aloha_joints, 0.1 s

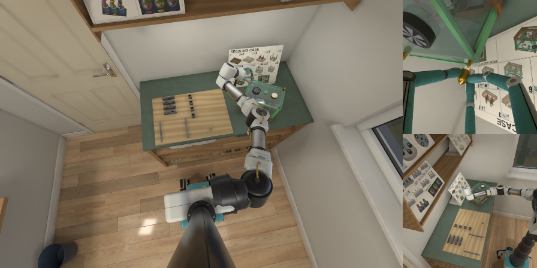R joints 66 28 -76 52 20 -88 14, 774 -510 209, 23 -76 -61, 96 27 3, 9, tips 0 -22 197, 0 2 196, -7 5 200. Torso joints 503. Base. Camera 34 -18 1162, 35 -6 -93, -17 -99 0
[1.158, 0.495, -1.330, 0.902, 0.347, -1.532, 0.252, 0.05, 0.000, -0.022, 0.197, 0.000, 0.002, 0.196, -0.007, 0.005, 0.200, 0.503, 0.000, 0.000, 0.000]

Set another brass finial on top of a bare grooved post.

[1.153, 0.492, -1.331, 0.894, 0.346, -1.525, 0.254, 0.04, 0.000, -0.009, 0.194, -0.012, -0.007, 0.190, 0.005, -0.002, 0.194, 0.503, 0.000, 0.000, 0.000]
